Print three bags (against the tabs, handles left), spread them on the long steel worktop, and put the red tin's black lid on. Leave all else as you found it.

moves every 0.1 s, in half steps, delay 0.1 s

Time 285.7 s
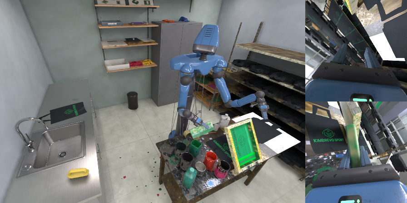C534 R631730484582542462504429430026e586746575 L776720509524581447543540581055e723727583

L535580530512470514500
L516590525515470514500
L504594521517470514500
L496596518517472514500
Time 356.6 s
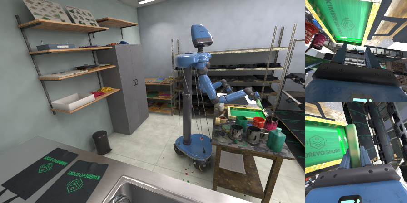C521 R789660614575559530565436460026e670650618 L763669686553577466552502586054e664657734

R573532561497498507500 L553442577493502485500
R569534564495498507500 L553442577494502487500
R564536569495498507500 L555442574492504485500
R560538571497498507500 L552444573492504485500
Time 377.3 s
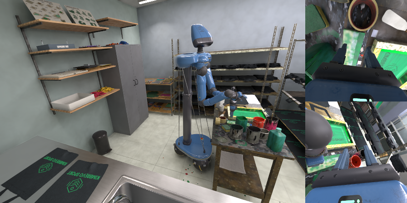C521 R732643589586542528551429451046e637659625 L721703614500600499543501590055e692648688

L596506541
L589518538500498500500
L578530534500498498500
L552550522500498498500
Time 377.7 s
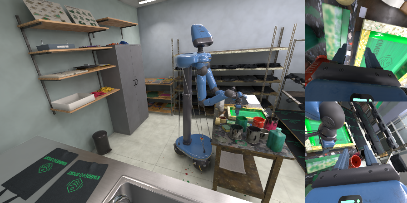C521 R732643589586543528551429451046e637659625 L741705622499600500541501591055e699648691

L524564510
L507564503
L500552500
L498528500
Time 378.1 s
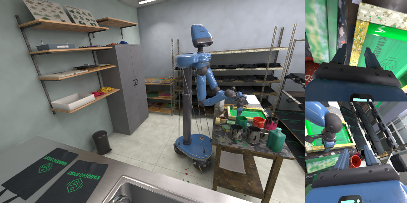C521 R732643589586543528551429451046e637659625 L746719625500600500541500591055e703647691

L500508500
hold
L500498500500500500460
L498500500500500500460
L498500500500500500460
hold
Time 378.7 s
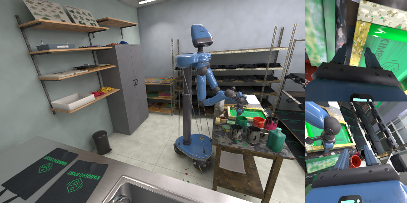C521 R732643589586543528551429451046e637659625 L746721625500600500541500591055e703647690

hold
hold
hold
L500498500500500500460
L500498500500500500466
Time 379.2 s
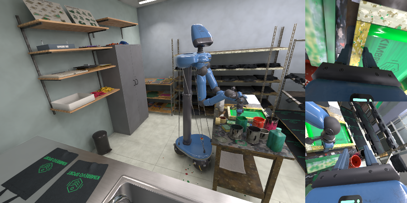C521 R732643589586543528551429451046e637659625 L746721625500600500541500591034e703647690

hold
hold
hold
L503470495498500498500
L509440492497500496500
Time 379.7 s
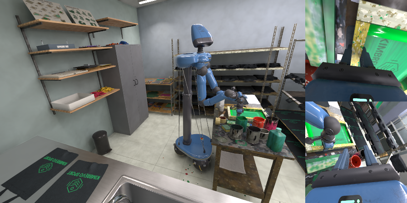C521 R732643589586543528551429451046e637659625 L746721625500600500540500591028e703647690

L515416490494500491500
L522402486492500487500
L528398485492500485500
L534400482492500485500
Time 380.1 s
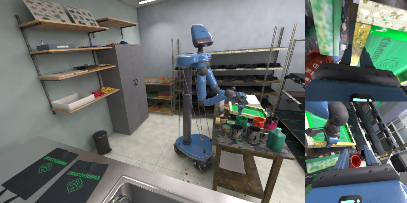C521 R732643589586543528551429451046e637659625 L749703624501600500541500591028e703647690

L539404479493500485500
L545406477494500487500
L550408474492500487500
L554412473494500487500
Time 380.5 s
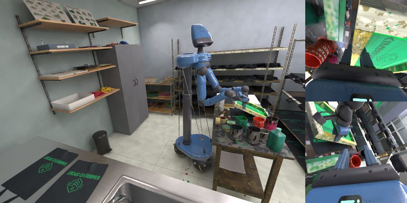C521 R732643590586543528551429451046e637659625 L757684620507600497541500591028e707643686

L560418470494500489500
L564422469
L570426466
L572432466
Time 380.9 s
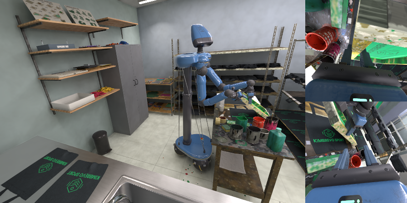C521 R732643590586543528551429451046e637659625 L769667615509599496541500591028e716634679

L566444469
L552460473495500493527
L532478483
L515490492
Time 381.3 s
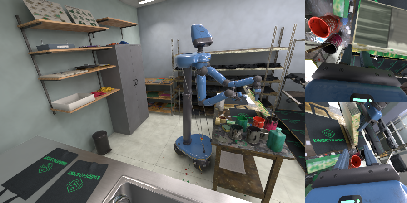C521 R732643590586543528551429451046e637659625 L781657610510599496541500591028e725621671

hold
hold
hold
hold
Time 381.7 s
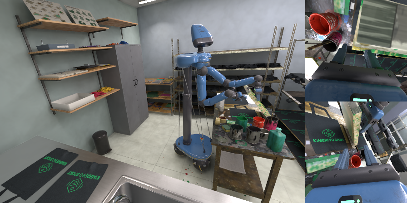C521 R732643589586543528551429451046e637659625 L782656609512599494541500591055e725620671

hold
hold
hold
L500502500
hold
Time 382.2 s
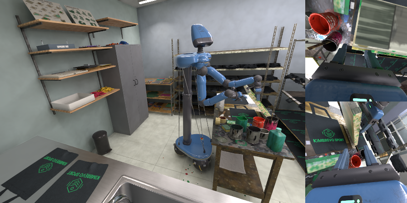C521 R732643589586543528551429451046e637659625 L782656609512599494541501591055e725621671

hold
hold
L502472500496498490500
L504444499491496481500
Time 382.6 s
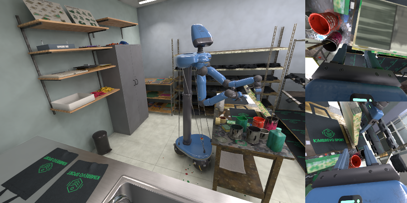C521 R732643589586543528551429451046e637659625 L782656609513599494540500592055e725621671

L506420497488496474500
L508406499485496470500
L512408514483492470500
L520420535484488474500
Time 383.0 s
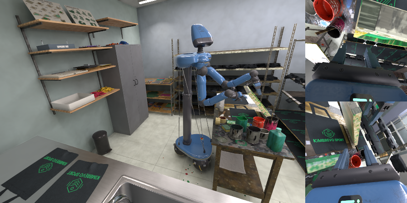C521 R732643589586543528551429451046e637659625 L784637609534593484537502593055e722624672

L531450566485486484500
L539482589487484494500
L540498599488484500500
L540500599488484502500
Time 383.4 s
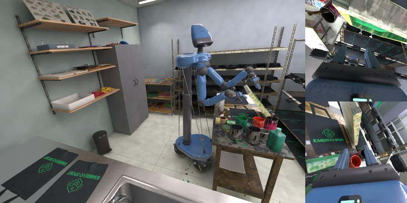C521 R732643589586543528551429451046e637659625 L790628625545587479527510596055e723630679

L538500597490484502500
L536498598490482500500
L536498598490482500500
L538500597490484500500
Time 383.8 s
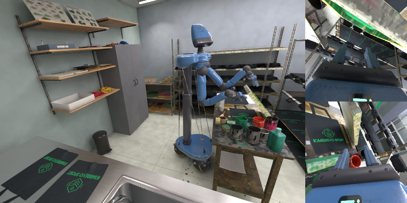C521 R732643589586543528551429451046e637659625 L799628647547585477514518597055e726635691

L538500599488484500500
L538500599488484500500
L538498597490484502500
L538498597490482502500
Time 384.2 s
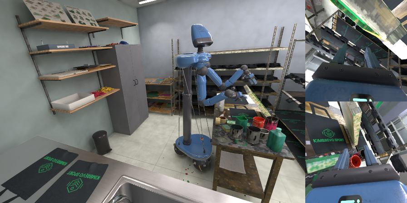C521 R732643589586543528551429451046e637659625 L808628669550583475503527596055e729639704

L536498598488482500500
L536500599488482500500
L536502599490482500500
L536510598490482502539
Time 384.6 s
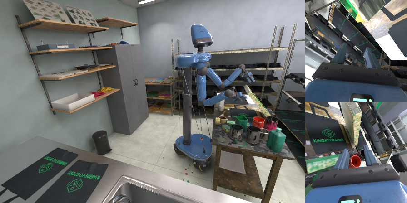C521 R732643589586543528551429451046e637659625 L816628691553581475489536593055e732640715

L529528593491476506500
L522546586494472511500
L509566567496470515500
L496580549499470518500
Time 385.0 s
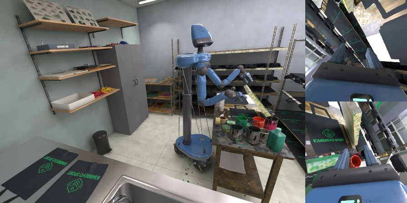C521 R732643590586543528551429451046e637659625 L822636711552583480470540586070e732640725

L487592531501470520500
L482596517502470522500
L478598512502472524500
L478596512504472522500
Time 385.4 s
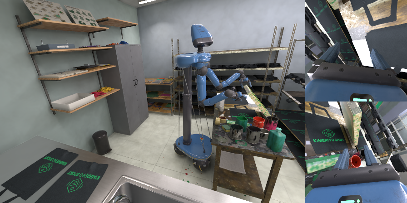C521 R732643589586543528551429451046e637659625 L819657717541591491445533577094e727644726

L478596512504472522500
L476596512502472524500
L476596512502472522500
L478596512504472522500
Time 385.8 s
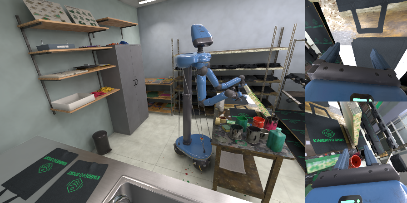C521 R732643589586543528551429451046e637659625 L814679720525597500425520563094e723646725

L477594510504472522500
L477590510502474522500
L481574507501478518500
L485554507502484514500
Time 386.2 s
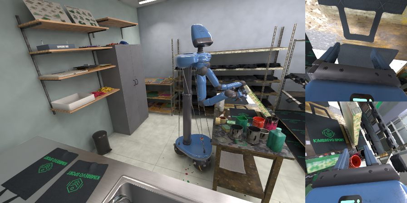C521 R732643589586543528551429451046e637659625 L809700722508600505411505546094e724646725

L492528503501492508500
L498508500
hold
hold
hold
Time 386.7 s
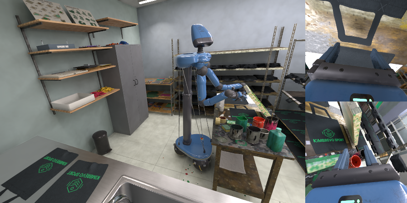C521 R732643589586543528551429451046e637659625 L808705722503600507409500541094e726645725

hold
hold
L500498500
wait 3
L502528502
L504558501
L502576502500498500500
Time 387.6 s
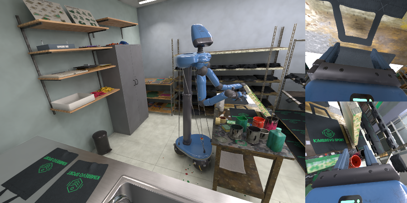C521 R732643589586543528551429451046e637659625 L808707722503600507409500541094e727644725

L502580502
L502564502
L500538502
L500516500
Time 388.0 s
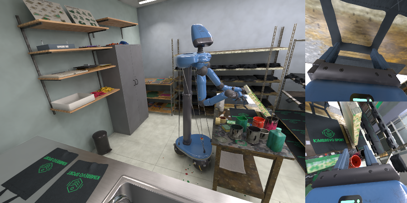C521 R732643589586543528551429451046e637659625 L808724723502600507408500540094e731642724

L498504500
L496504501500500500490
L498504500500500500490
L498504500500500500490
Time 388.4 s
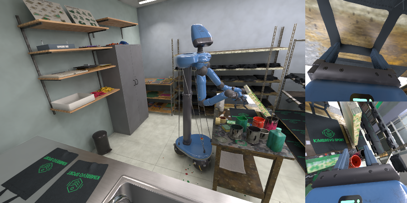C521 R732643589586542528551429451046e637659625 L808725723503600507408500540094e731641724

L498504500500500500490
L498504500500500500490
L498504500500500500490
L500504500500500500490
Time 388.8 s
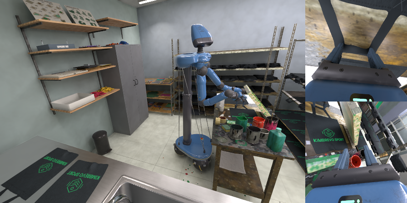C521 R732643589586543528551429451046e637659625 L808725723503600507408500540074e731641724

L500504500500500500490
L498504500500500500490
L498504500500500500490
L498504500500500500490
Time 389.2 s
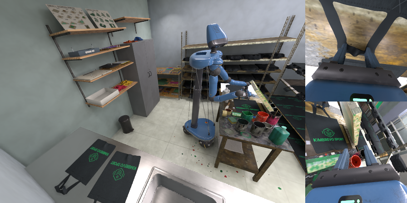C532 R772697535587543524549429449046e679713575 L855780665503600506410500545054e778696670

L498504500500500500490
L498504500500500500490
L500504500500500500490
L500504500500500500490
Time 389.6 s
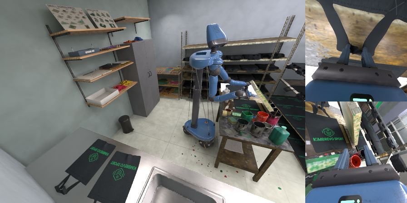C532 R772697535587542524549429449046e679713575 L855780665503600506410500545035e778696670

L500504500500500500490
L500504500500500500490
L500504500500500500490
L498504500500500498492
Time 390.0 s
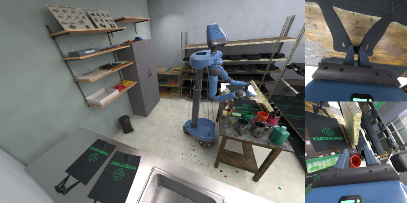C532 R772697535587542524549429449046e679713575 L855780665503600506410500545015e778695670

L498504500500500498493
hold
L500504500500500500495
hold
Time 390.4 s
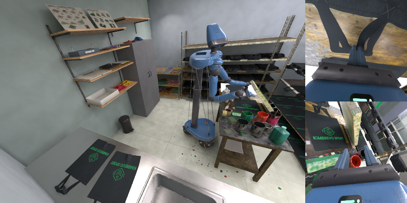C532 R772697535587543524549429449046e679713575 L855780665504600506411501545003e778696670

hold
hold
hold
hold
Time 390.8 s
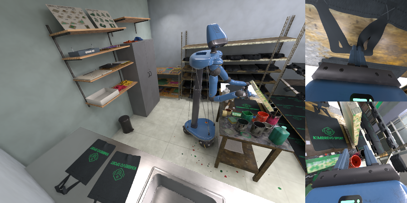C532 R772697535587543524549429449046e679713575 L855780665504600506411501545002e778696670

L502476508504500499500
L505444515509500496500
L510416520513500493500
L509402523515500493500
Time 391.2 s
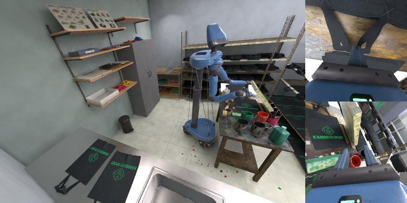C532 R773697535587543524549429449046e679713575 L856772667506599510411501545002e775698670

L509394525517500492500
L512394526519500492500
L514394526521502492500
R500500502502500500500 L513392524522504489500
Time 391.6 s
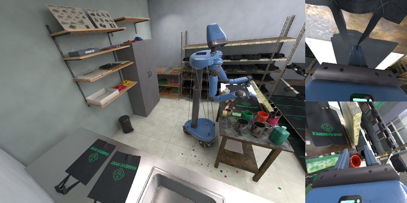C532 R772697535587543524549429449046e679713575 L858749672513596523411501545002e772700670

R501494516507500496500 L511392524524504487500
R502488530514498491500 L509392525524504487500
R502484540520496488500 L511390524526504486500
R501482545522494487500 L511390524526506486500
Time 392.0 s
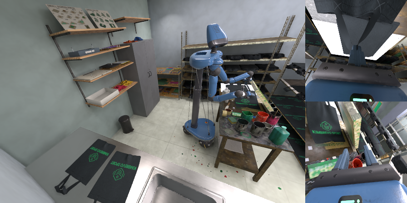C532 R773696539589537528546431444046e678713577 L861725678523589539413502549002e773699668

R503482544522494487500 L511392522526506486500
R503484544522494487500 L511392522526506486500
R503484544522494487500 L511390522525508484500
R503482542524496487500 L509392523523510485500
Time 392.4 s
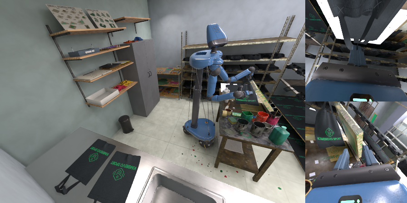C532 R774692549590522537542437435046e674713582 L863701683535577554415501553002e776697666

R501482543524496487500 L508390521523510483500
R501482543521494485500 L508390519523512483500
R501482543521494485500 L508390519521512483500
R503482542522494487500 L508390519521512483500
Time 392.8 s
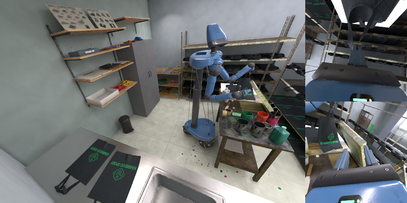C532 R774688559590506543539445426046e669713586 L865676687549562562421502561002e779694664

R503482542522494487500 L504390518521512483500
R501482543522496487500 L499390515521512483500
R500482541522496487500 L490392512519514482500
R500482541522494487500 L484390510517516482500
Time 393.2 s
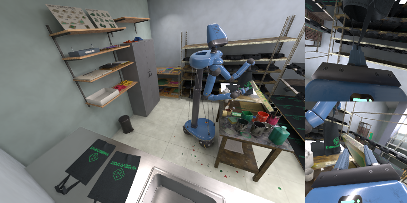C532 R775684569588490546537455419046e664712590 L866652690562545565427501568002e783690663

R500486537520494488500 L477392505517516482500
R500488529516496490500 L469396500515516483500
R501492516509498494500 L462398496513516485500
L456400493513518485500
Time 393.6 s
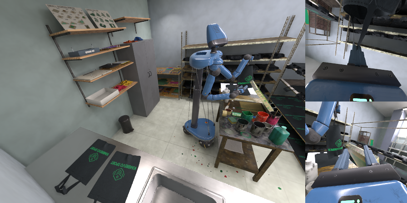C532 R775681576585476546536463414046e659711591 L860628691574529560437502577002e788686662

R498500500 L453402491511518483500
L452404494511518483500
L452404494511518485500
L453406491511518485500
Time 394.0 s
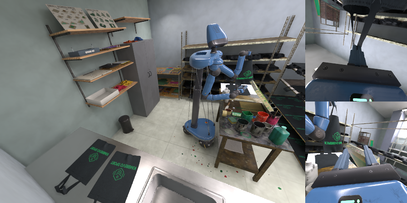C532 R775681576585476547536463414046e659711591 L849606690585514551448502586002e794679661

L461422492510514488500
L472442496506510491500
L485468497503506495500
hold
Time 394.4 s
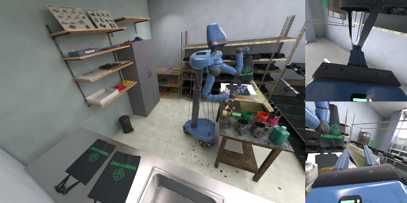C532 R775681576585476547536463414046e659711591 L841590688590504543457500590002e802668660

hold
hold
hold
hold
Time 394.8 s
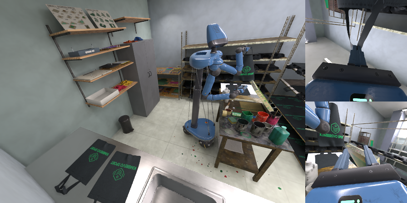C532 R775681576585476547536463414046e659711591 L841590688590504543457500590002e802667660

hold
hold
hold
hold
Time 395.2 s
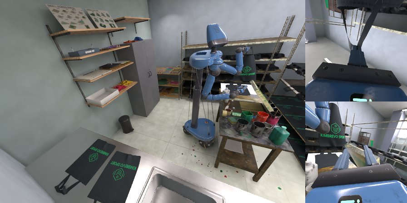C532 R775681576585476547536463414046e659711591 L841590688590504543457500590002e802667660

hold
hold
hold
hold
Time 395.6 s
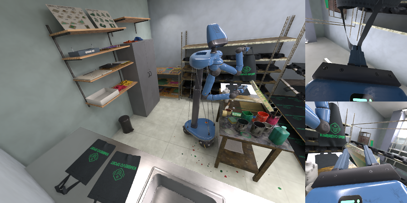C532 R775681576585476547536463414046e659711591 L841590688590504543457500590002e802667660

hold
hold
hold
hold
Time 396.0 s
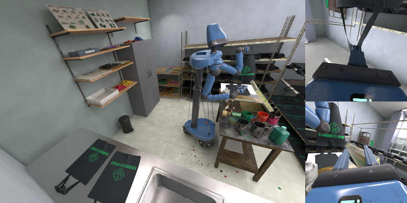C532 R775681576585476547536463414046e659711591 L841590688590504543457500590002e802667660

B498499499
B492497497
L496498501 B481494493
B470490488
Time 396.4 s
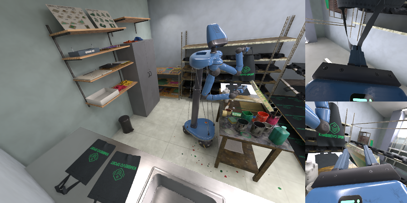C532 R773681576585476546536463414046e657711591 L841591687591504542458500591002e801667660

B459487483
B451484480
L484492501500502498500 B445482478
B442481477
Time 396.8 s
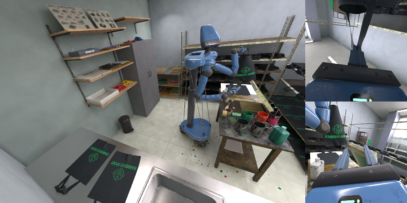C532 R749681574588476541531463412046e638711595 L822590682593504537463500593002e784667657

B440481476
L504502501 B441482475
B444482476
B449484479
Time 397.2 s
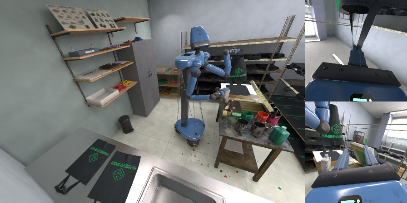C532 R716681574591476535524463410046e607711604 L797590676596504529471500596002e758667655

B456486483
B465489486
B476491489
B487495494
